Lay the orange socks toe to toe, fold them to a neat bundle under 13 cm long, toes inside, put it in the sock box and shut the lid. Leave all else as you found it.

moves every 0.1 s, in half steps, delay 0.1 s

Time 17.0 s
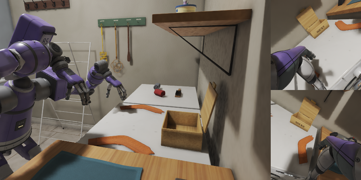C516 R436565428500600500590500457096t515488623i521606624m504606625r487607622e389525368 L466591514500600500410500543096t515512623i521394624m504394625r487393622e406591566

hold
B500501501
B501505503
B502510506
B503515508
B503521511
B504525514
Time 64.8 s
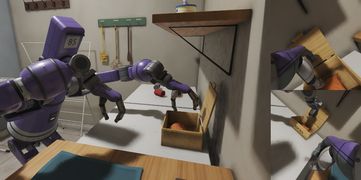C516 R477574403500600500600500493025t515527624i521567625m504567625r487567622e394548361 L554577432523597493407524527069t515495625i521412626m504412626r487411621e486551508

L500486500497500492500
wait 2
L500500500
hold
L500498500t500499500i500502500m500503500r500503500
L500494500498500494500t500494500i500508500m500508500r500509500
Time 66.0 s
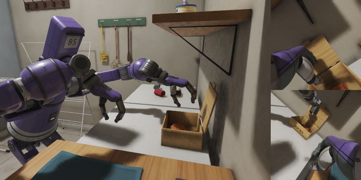C516 R477574403500600500600500493025t515527624i521567625m504567625r487567622e394548361 L554569432539591489412540526045t515484625i521424626m504425626r487425622e487550514

L504456502490500466500t501483496i500514497m500508498e499490524
L506456501490500466500t500499500i500501500m500501500e500498519
L509460499489500464500t501487497i500505499m500503499e503510512
L517464496489500464500t499506502i500494502m500497501e503512505
L537462491489500464500t499505501i500496501e502510492
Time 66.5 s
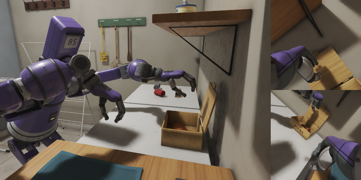C516 R477574403500600500600500493025t515527624i521567625m504567625r487567622e394548361 L557558432564575482428567521027t516473623i521432625m504431625r487428621e487550519

L557462485490500466500
L565468479490500470500
L564478480493500474500
L551488486494500480500
L534492490496500486500
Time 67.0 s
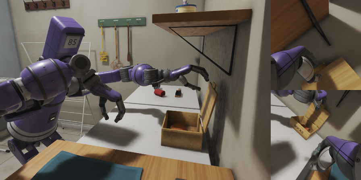C516 R477574403500600500600500493025t515527624i521567625m504567625r487567622e394548361 L570548428582552476450585515035t515478624i521428626m504428625r487428621e487553512

L518496495
hold
hold
hold
hold
L508504497
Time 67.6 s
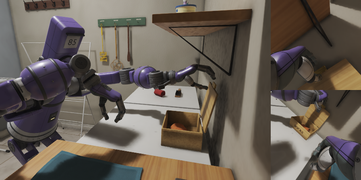C516 R477574403500600500600500493025t515527624i521567625m504567625r487567622e394548361 L575547427585547475455588513035t515478624i521428626m504428625r487428621e487555509

L514506496
L517512494
L514516496
L508518497
L501514502
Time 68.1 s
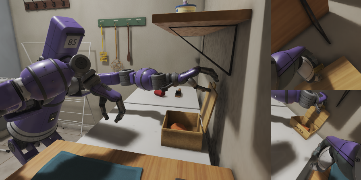C516 R477574403500600500600500493025t515527624i521567625m504567625r487567622e394548361 L578550426585547475455588513035t515478624i521428626m504428625r487428621e487557506

L498512501
L498510501e499496506
L494506502e499496510
L486502504e503496515
L475500506i500502499
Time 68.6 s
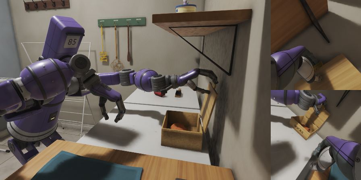C516 R477574403500600500600500493025t515527624i521567625m504567625r487567622e394548361 L577552427585547475455588513037t515478624i521426626m504426626r487427622e487557507

L466500510m500503499
L458500513i500504499
L458500513
L472494508500500504500m500504499
L491488504i501504500
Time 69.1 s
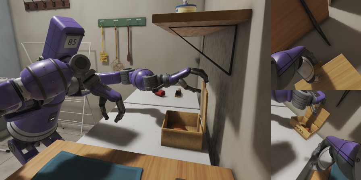C516 R477574403500600500600500493025t515527624i521567625m504567625r487567622e394548361 L568551429585547475455588513037t515478624i521427625m504427625r487427622e488557514

L506486498502500506500
L512490497i500500501
L511500495500500504500m500499500
L508512497500500504500i499500500m500499501r500502500
L500518500502500506500t500499500m500500501e500496500
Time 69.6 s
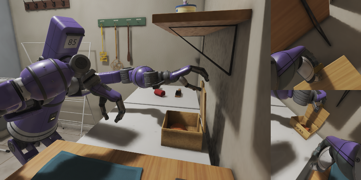C516 R477574403500600500600500493025t515527624i521567625m504567625r487567622e394548361 L569549429583551476451586514034t515478624i521429626m504430625r487428622e488555514

L491520504503500505500t500497500i500503500m500502501r500502500
L474510507503500508500t501495499i500503499m500501499r500503500
L460504512505500511500t501485497i500509498m500504498r500505500
L450498515503500508500t503473491i500516495m500508497
L446504516t503472489i500516495m500509497r500505500
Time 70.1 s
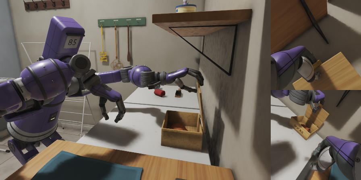C516 R477574403500600500600500493025t515527624i521567625m504567625r487567622e394548361 L564552431579557477446582516019t516468623i521436624m504432624r487433622e488554517

L444514517t503473487i499517494m500509497r500504500e501498531
L443518515t503475487i499520492m500508498
L444526517t503476488i499523490m500510497r500502500
L443534518t503479489i499524489m501511496r501507498
L443544518t502484493i499518493m501509497r501505498e500514526
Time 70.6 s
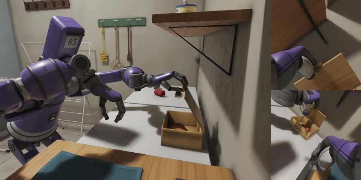C516 R477574403500600500600500493025t515527624i521567625m504567625r487567622e394548361 L548558435579557477445582516000t516455619i518441624m504440623r487439621e488556526

L447554517t502489496i502514496m501505499
L451562517t501495499i502509498m500503500r500501500
L458568513t500499500i501506498m500501500r499498501
L468572509t499501501i501503499m499498501r500499501e502532506
L477570508t499503501i501501500m500497501e500528504
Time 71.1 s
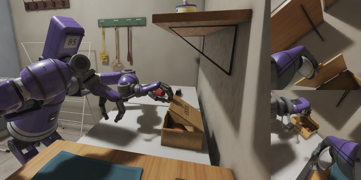C516 R477574403500600500600500493025t515527624i521567625m504567625r487567622e394548361 L536571439579557477446582516003t516460622i520443624m505442624r488439621e488561530

L483566506t499503501i500499500e500528500
L486560504t500501500i500500501m500500501
L489554502t500501500
L492544503
L496534500
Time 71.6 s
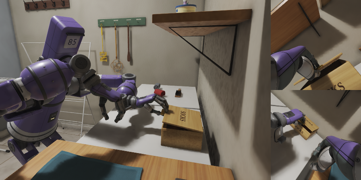C516 R477574403500600500600500493025t515527624i521567625m504567625r487567622e394548361 L532587440579557477445582516009t515465623i521442625m504440625r488439621e488569530

L497524499i500499500
L497516499t500499501
L500512500
Lt500499500i500501500
hold
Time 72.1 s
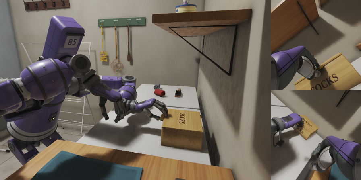C516 R477574403500600500600500493025t515527624i521567625m504567625r487567622e394548361 L531592440579557477445582516012t515467625i521441625m504440625r488440621e488572530

L500500500
hold
L498500501t500499500
L491498504t500499500i500501500e501492502
L478496507t500501500i500499500m500499500r500499500e500490504
L464492511t500502500i500499500m500498500r500498500
L456488516499500503500t500503500i500497500m500497500r500497500
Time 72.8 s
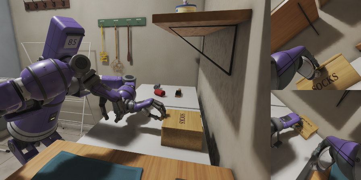C516 R477574403500600500600500493025t515527624i521567625m504567625r487567622e394548361 L528591441579557477445582516012t515467624i521441626m504439625r488439622e488571530

L454480525503500508500t500503500i500495500m500496500r500496500
L452466533505500516500t500501500i500497500m500499500r500499500e497474525
L454452544508500523500t500506500i500493500m500494500r500494500e495456537
L454444551508500528500t500511500i500489500m500489500r500489500e491448541
L458446549508500528500t500516500i500484500m500484500r500488500
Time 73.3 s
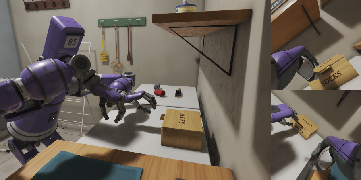C516 R477574403500600500600500493025t515527624i521567625m504567625r487567622e394548361 L516583449571567479436574519024t515473625i521434626m504434625r488433622e487567536

L463452543506500525500r500488500
L471460536506500520500
L476468530506500517500
L482476521504500514500
L488484515503500508500
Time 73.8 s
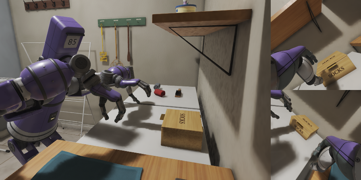C516 R477574403500600500600500493025t515527624i521567625m504567625r487567622e394548361 L507573459557580483423560523052t515487624i521420626m504419625r488419622e485558545

hold
L498498501501498502500
L500500500
hold
hold
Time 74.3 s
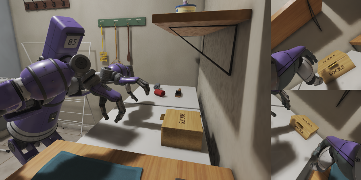C516 R477574403500600500600500493025t515527624i521567625m504567625r487567622e394548361 L506572460555582484421557523053t515487624i521420626m504419625r488419622e484556545

hold
hold
hold
hold
hold
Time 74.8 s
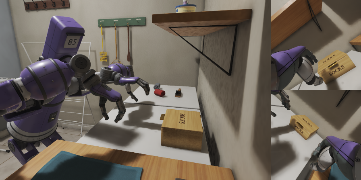C516 R477574403500600500600500493025t515527624i521567625m504567625r487567622e394548361 L506572460555582484421557523053t515487624i521420626m504419625r488419622e484556545

hold
hold
hold
hold
hold
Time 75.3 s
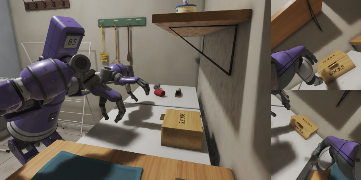C516 R477574403500600500600500493025t515527624i521567625m504567625r487567622e394548361 L506572460555582484421557523053t515487624i521420626m504419625r488419622e484556545

done
